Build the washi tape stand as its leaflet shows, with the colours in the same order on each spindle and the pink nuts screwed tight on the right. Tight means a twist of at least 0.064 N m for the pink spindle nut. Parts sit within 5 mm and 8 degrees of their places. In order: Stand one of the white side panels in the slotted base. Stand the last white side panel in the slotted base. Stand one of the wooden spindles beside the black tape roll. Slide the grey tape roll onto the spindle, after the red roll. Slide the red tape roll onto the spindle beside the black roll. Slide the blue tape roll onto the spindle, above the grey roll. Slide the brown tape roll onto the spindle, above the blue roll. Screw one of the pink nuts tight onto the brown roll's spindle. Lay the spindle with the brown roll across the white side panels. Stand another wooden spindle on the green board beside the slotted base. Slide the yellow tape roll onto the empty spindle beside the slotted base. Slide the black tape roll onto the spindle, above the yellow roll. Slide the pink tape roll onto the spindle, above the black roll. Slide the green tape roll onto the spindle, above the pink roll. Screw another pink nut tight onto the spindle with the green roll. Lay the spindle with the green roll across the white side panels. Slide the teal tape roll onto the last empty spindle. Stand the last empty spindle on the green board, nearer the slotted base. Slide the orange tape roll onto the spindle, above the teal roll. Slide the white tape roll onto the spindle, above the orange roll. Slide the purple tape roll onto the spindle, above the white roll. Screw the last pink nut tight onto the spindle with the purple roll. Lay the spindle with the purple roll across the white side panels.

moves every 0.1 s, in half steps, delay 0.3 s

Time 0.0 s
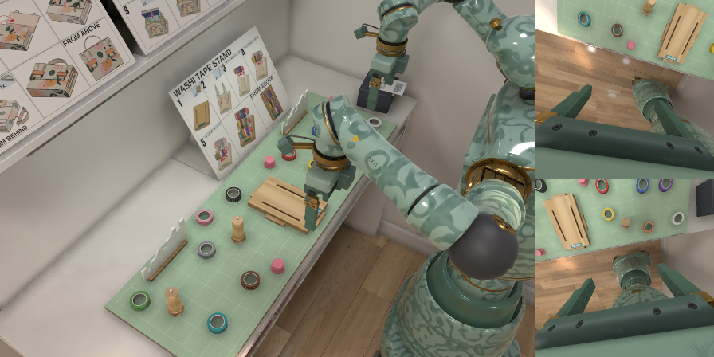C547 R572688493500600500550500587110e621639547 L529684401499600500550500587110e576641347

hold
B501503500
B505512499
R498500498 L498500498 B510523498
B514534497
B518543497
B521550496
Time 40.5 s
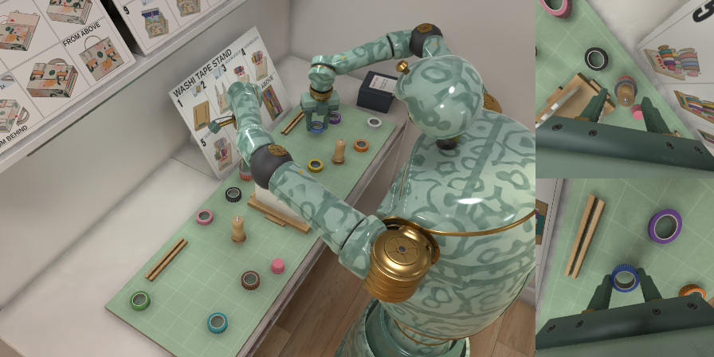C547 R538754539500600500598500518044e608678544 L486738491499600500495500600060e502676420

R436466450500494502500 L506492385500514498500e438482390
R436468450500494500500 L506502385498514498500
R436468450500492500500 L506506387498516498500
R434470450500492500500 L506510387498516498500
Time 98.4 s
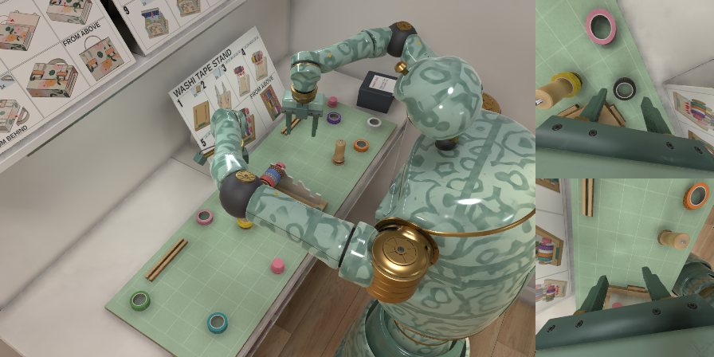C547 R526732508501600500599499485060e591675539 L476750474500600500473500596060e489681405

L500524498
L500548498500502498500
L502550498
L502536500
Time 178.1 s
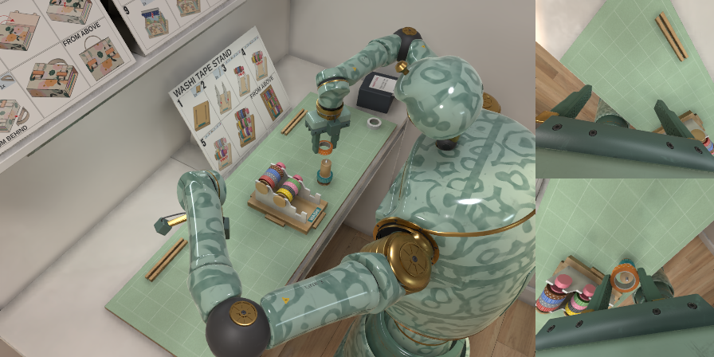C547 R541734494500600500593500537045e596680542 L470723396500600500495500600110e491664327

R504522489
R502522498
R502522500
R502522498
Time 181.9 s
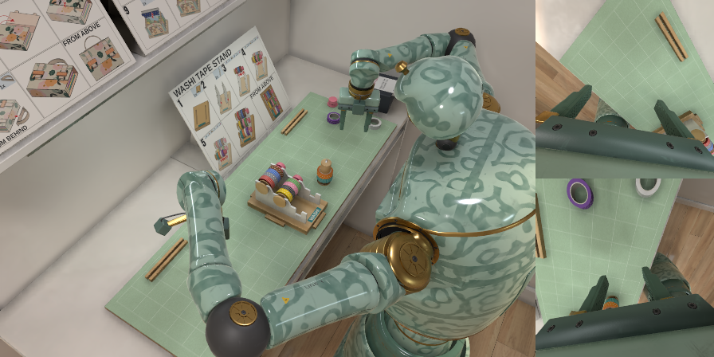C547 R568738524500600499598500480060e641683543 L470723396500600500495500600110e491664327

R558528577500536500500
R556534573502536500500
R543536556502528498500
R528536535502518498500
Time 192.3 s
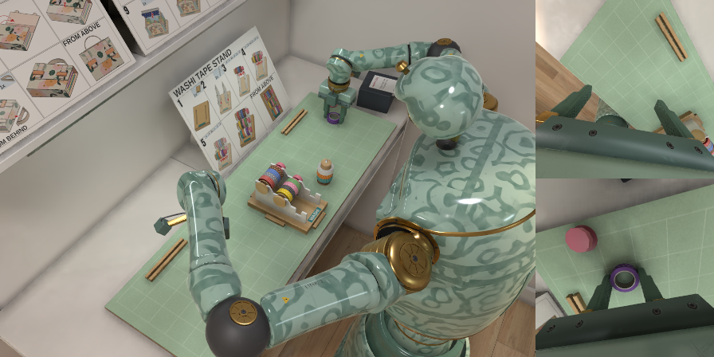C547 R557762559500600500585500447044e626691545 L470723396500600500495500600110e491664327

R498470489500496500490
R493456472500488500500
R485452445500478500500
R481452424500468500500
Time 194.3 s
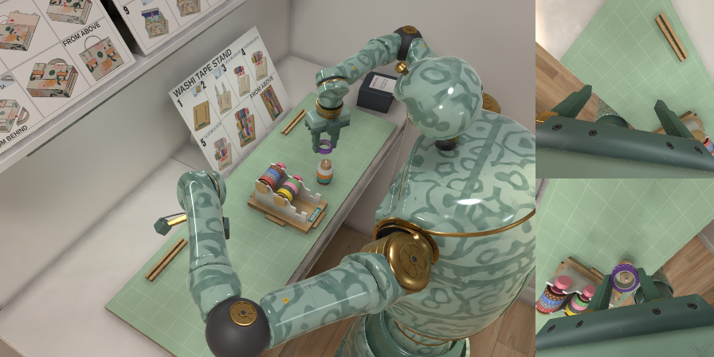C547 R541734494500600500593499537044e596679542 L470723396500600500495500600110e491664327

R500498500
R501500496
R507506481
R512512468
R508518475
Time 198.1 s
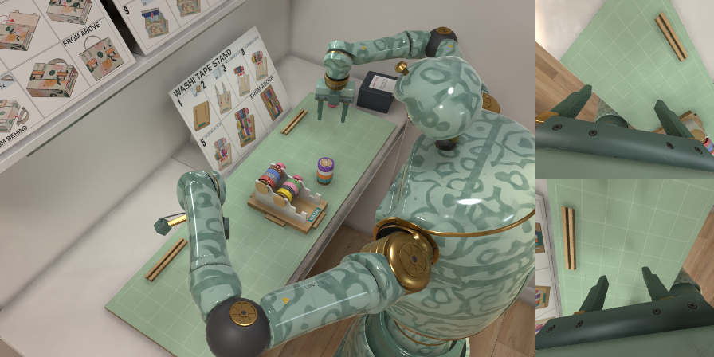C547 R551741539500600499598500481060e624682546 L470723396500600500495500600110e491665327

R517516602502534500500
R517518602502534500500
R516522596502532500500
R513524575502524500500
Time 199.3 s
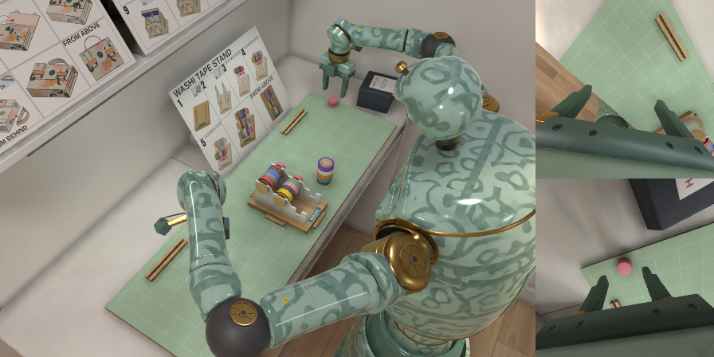C547 R557749579500600500578500438060e621686546 L470723396500600500495500600110e491664327

R500526500502468500500
R500544500500476500500
R500542500500488500500
R500528500500496500500
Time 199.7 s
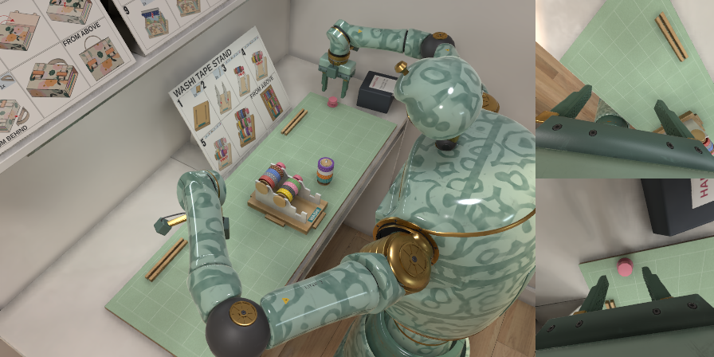C547 R557752580500600501588500453060e621687546 L470723396500600500495500600110e491664327

R502514498
hold
hold
R500498500
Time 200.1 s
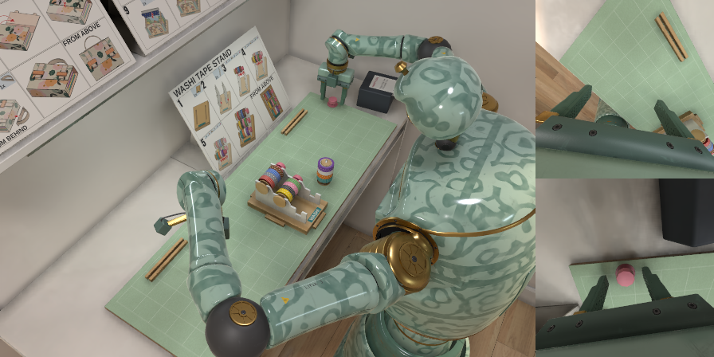C547 R557759579500600500591500459060e620690545 L470723396500600500495500600110e491664327

R500498500500500500460
R500498500500500500460
R500498500500500500460
R500500500500500500470
R500496498
R501482494500498500500
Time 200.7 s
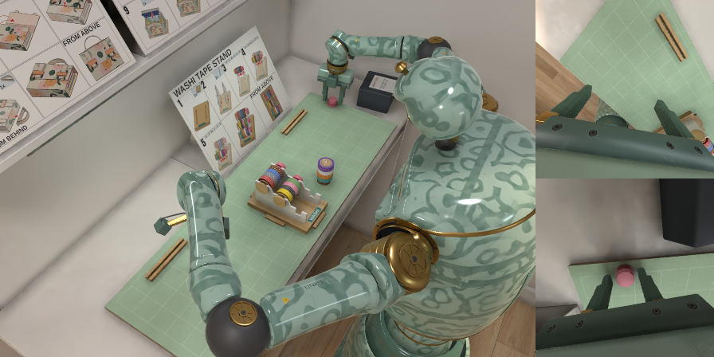C547 R557759580500600500591500458029e620690545 L470723396500600500495500600110e491664327

R498466486500492500500
R492460462500476500500
R485462434500460500500
R482464416500450500500
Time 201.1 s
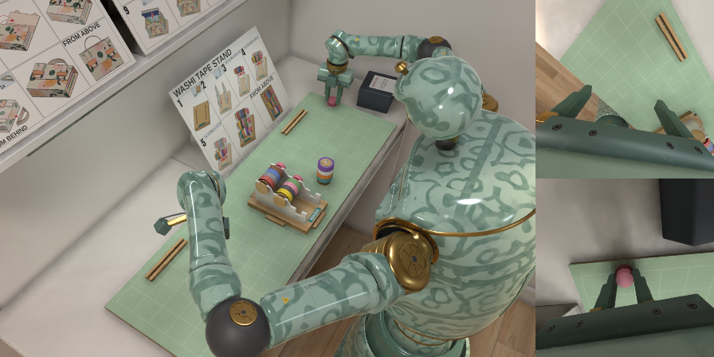C547 R557757579500600500592500460028e621688546 L470723396500600500495500600110e491664327

R480464407498446500500
R478468403498442500500
R479470401498440500500
R479470399498440500500
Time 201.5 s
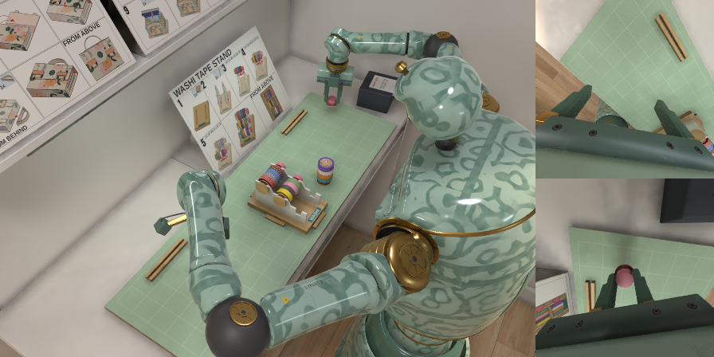C547 R554749564500600501599500490028e624684546 L470723396500600500495500600110e491664327

R479472401498440498500
R477472401500440500500
R477474399498440500500
R479474399498440500500
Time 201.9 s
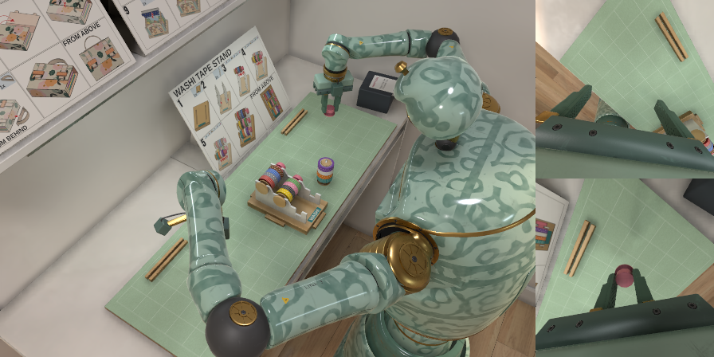C547 R549742543500600501594500534028e621682546 L470723396500600500495500600110e491664327

R479476401498440500500
R477476399498440500500
R477480399500440500500
R477482401500440500500
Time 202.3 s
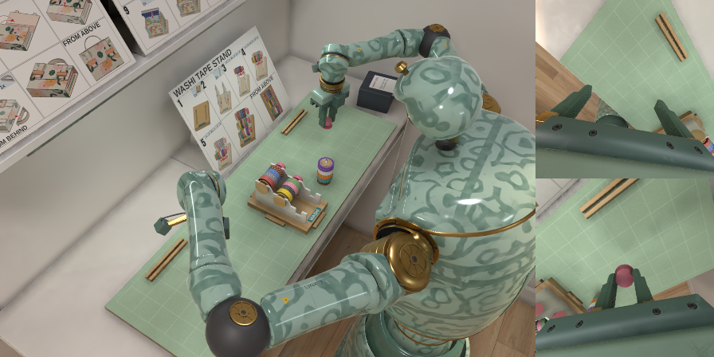C547 R545736521500600501570500572028e612679545 L470723396500600500495500600110e491664327

R480486405498444500500
R485496424498454500500
R489504447500468500500
R495504473500484500500
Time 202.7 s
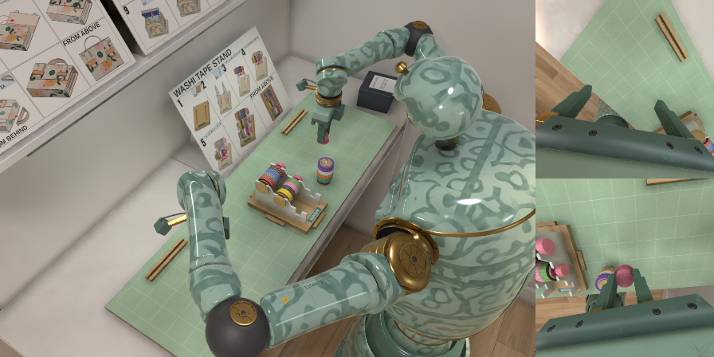C547 R540732499500600501531499595028e597675542 L470723396500600500495500600110e491664327

hold
hold
hold
hold
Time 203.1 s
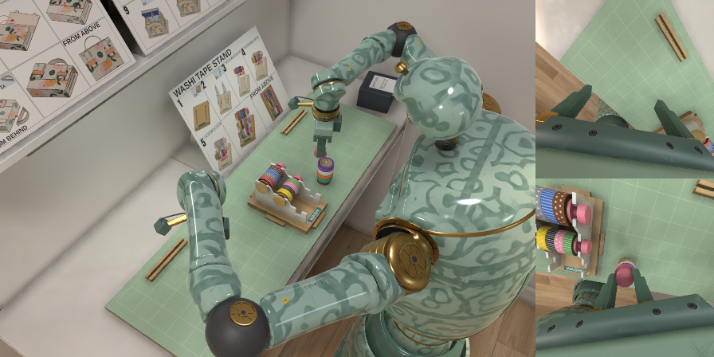C547 R538733490500600501511499599028e591675539 L470723396500600500495500600110e491664327

hold
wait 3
R519504497
R535510496
R529514497
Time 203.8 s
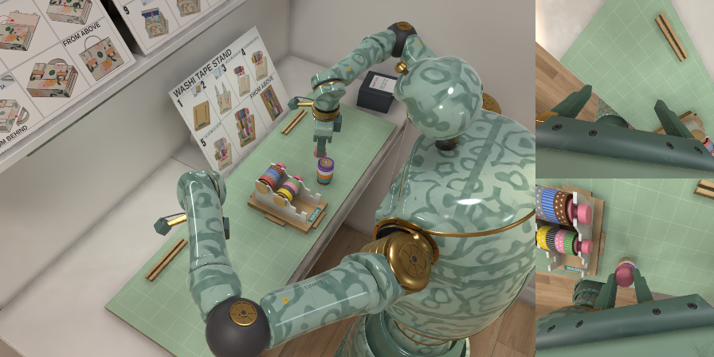C547 R538733490500600501511499599028e591675539 L470723396500600500495500600110e491664327

R511516498
R502518498
R500518498
R500516498
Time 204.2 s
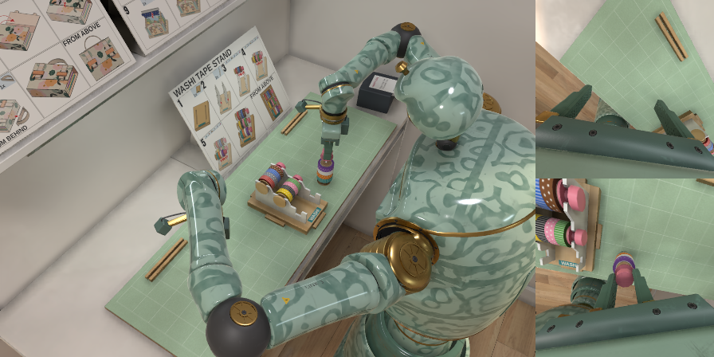C547 R543736489500600501511499599028e594677541 L470723396500600500495500600110e491664327

R502514500
R502508500
R502508500
hold
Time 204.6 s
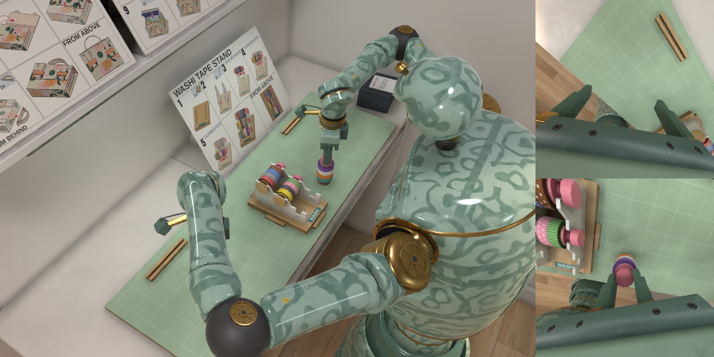C547 R543739489500600500511500599028e594678541 L470723396500600500495500600110e491664327

hold
R500508500500544500500
R500508502500588500500
R502508502500604500500
R502508500500608500500
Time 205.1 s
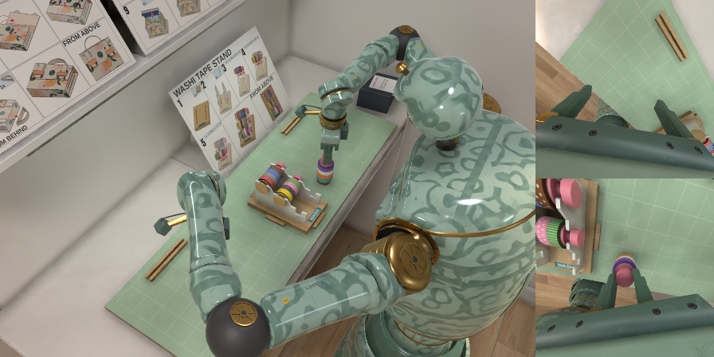C547 R543739489500600501516500599028e594679541 L470723396500600500495500600110e491664327

R500508500500608500500
R500508500500606500500
R502508500500606500500
R502508500500608500500e502536498
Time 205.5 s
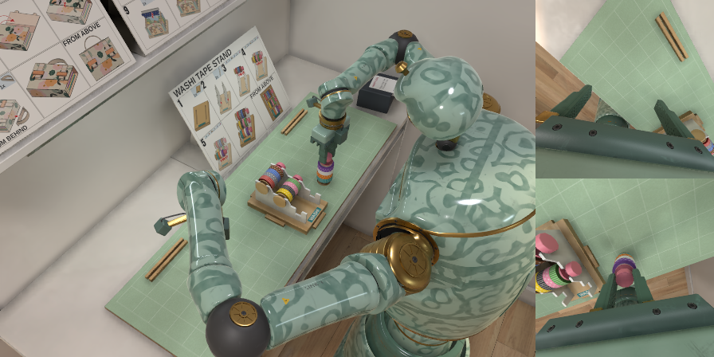C547 R543739489500600500581500559028e594684541 L470723396500600500495500600110e491664327

R500508502500608500500e501538496
R500508502500606500500e501534496
R500508500500606500500e501534496
R500508500500608500500
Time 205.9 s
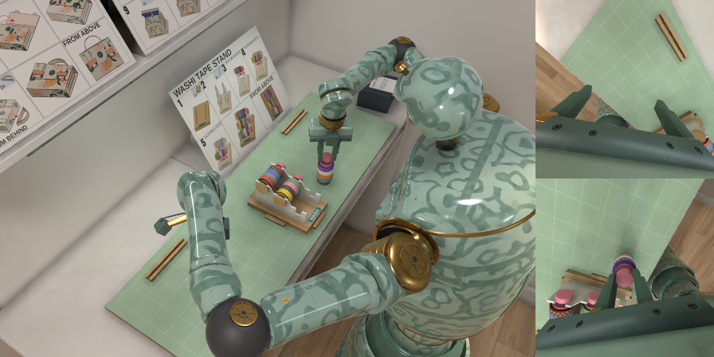C547 R543739489500600500598500483028e594690541 L470723396500600500495500600110e491664327

R502508502500608500500
R502508502500606500500
R502508502500606500500
R500508500500606498500e501518496
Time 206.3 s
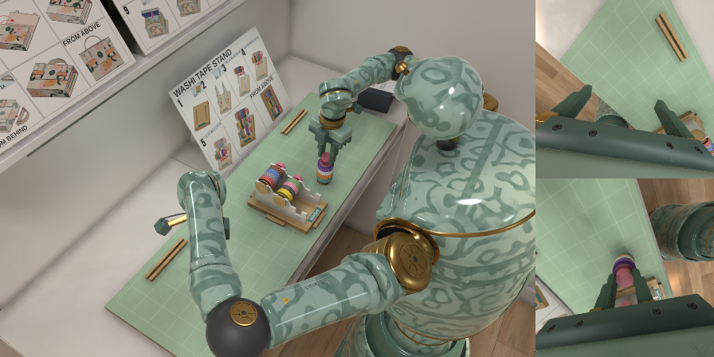C547 R543739489500600500555500417028e594696540 L470723396500600500495500600110e491664327

R500508500500608498500e500508498
R502508500502608500500e502504500
R502508502500608500500e502504500
R502508502500606500500e502504500
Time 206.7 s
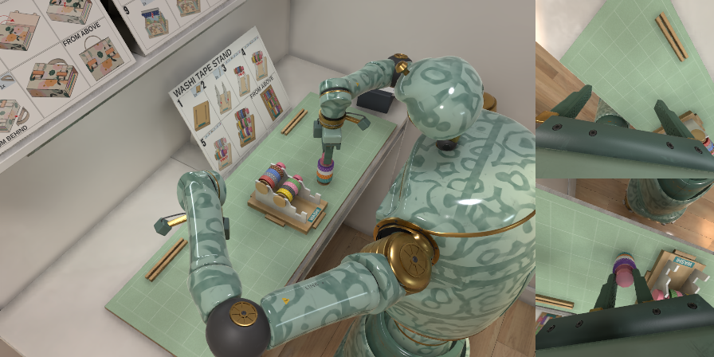C547 R543739489500600499479499402028e594699539 L470723396500600500495500600110e491664327

R502508502500606500500e500506498
R502508500500606500500e500504498
R502508500500608498500e500502498
R502508502500608498500e500504498
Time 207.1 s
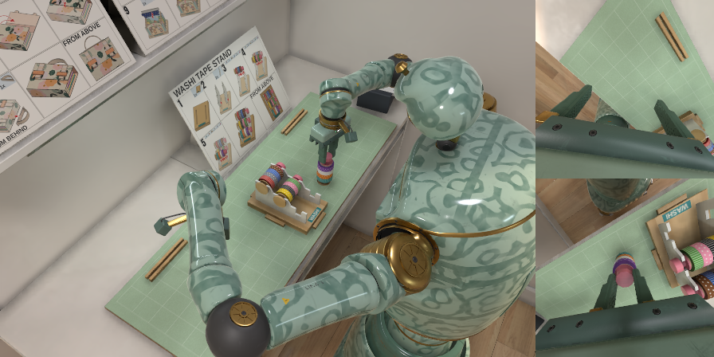C547 R543739489499600499415499448028e594700539 L470723396500600500495500600110e491664327

R502506500500606500500e500504498
R502504500500600500500e500498500
R502504500500562498500
R502504500500522500500
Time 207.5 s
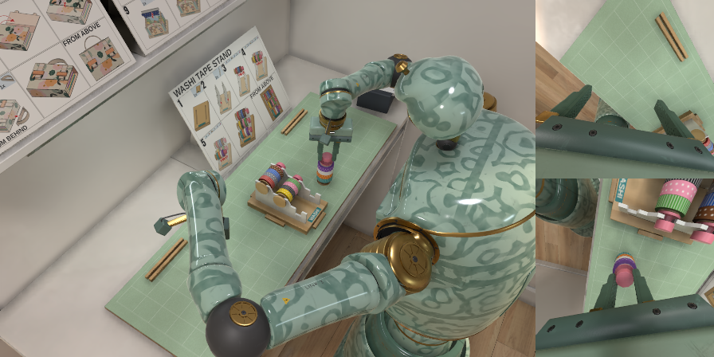C547 R543739489499600500403500525028e594700539 L470723395500600500495500600110e491664327

hold
hold
R502504502500500498510
hold
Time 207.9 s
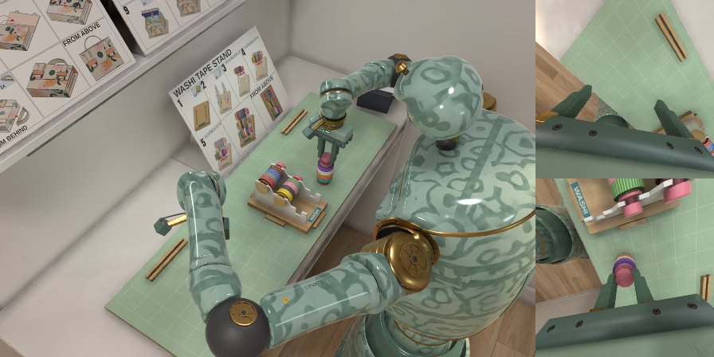C547 R543739489499600500419499559028e594699539 L470723396500600500495500600110e491664327

hold
hold
R500498498500492500500
R500496498500454500500
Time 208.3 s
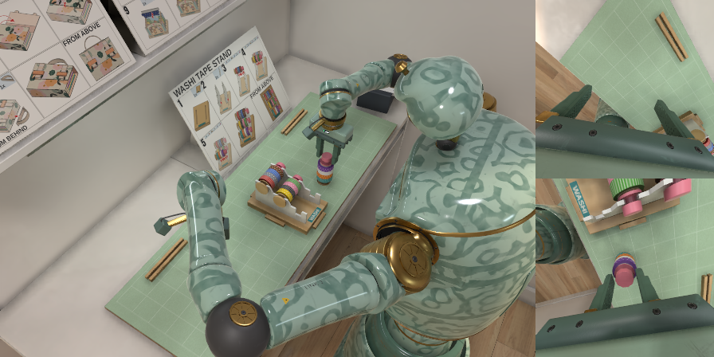C547 R543740489500600500419500559038e594700539 L470723396500600500495500600110e491664327

R500494500500414500500
R500496500500394500500
R502498500500390502500
R502500500500390502500
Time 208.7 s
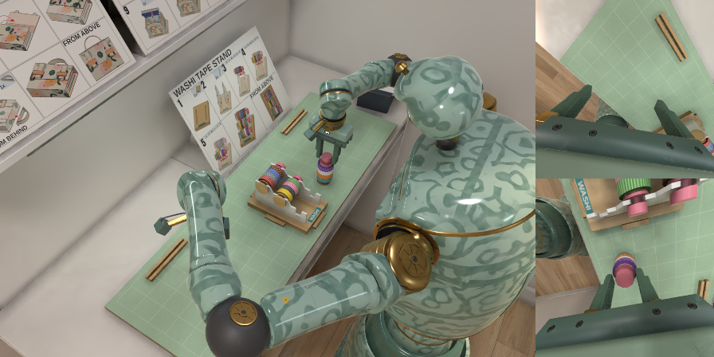C547 R543739489500600500408500538038e594696540 L470723396500600500495500600110e491664327

R500500500500390500500
R500498500500390500500
R500498500500390500500
R500498500500390500500
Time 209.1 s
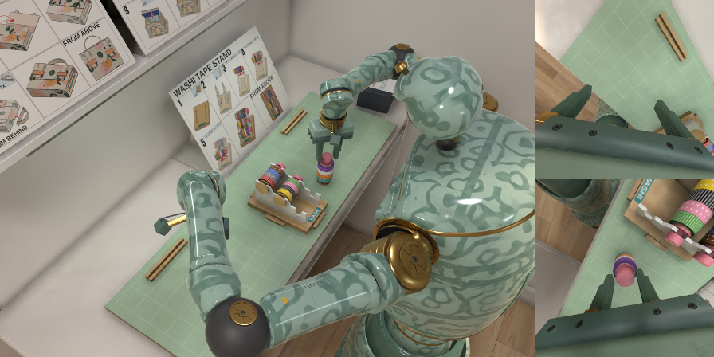C547 R543739489499600500410500457038e595690541 L470723396500600500495500600110e491664327

R500498500498390500500
R500498500498392500500
R500500500500392500500
R500500498500390502500
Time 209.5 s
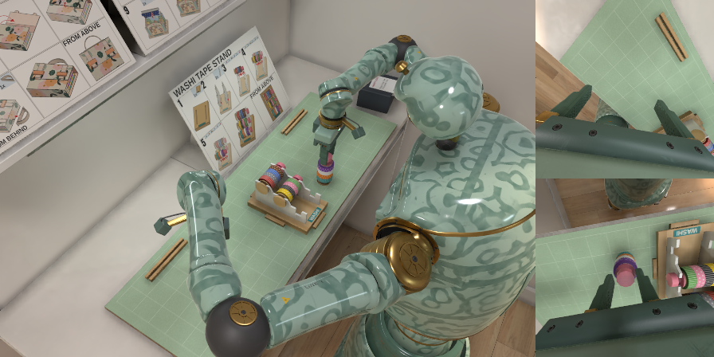C547 R543739489500600500472500404038e595684541 L470723396500600500495500600110e491664327

R500498498500390502500
R500498500500390500500
R500498500500390500500
R500498498500392500500
